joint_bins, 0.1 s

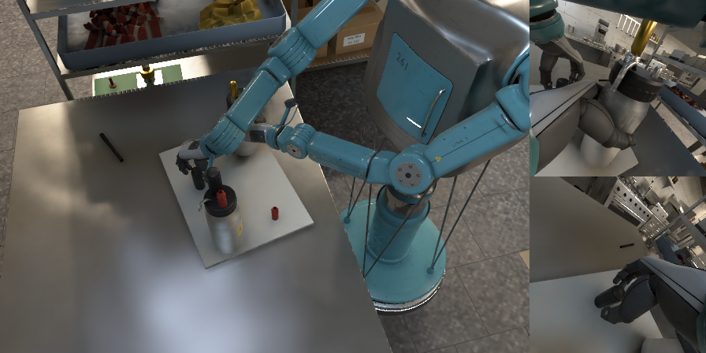R joints 57 5 -53 47 6 -86 93, 606 -196 897, 0 0 -100, 53 -85 0, 52, tips 15 14 124, 24 80 125, 6 80 125. L joints 38 -12 -66 57 29 -13 71, 430 -276 941, -17 -89 -43, -98 19 0, 71, tips 16 -8 125, 21 -99 126, 4 -90 126. Torso joints 406. Base. Camera 758 554 1888, -25 -53 -81, -89 46 -3

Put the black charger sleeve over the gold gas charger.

128 128 128 128 128 128 128 139 128 128 128 128 128 128 128 128 128 128 128 128 128 128 128 128 150 128 128 128 128 128 128 128 128 128 128 128 128 128
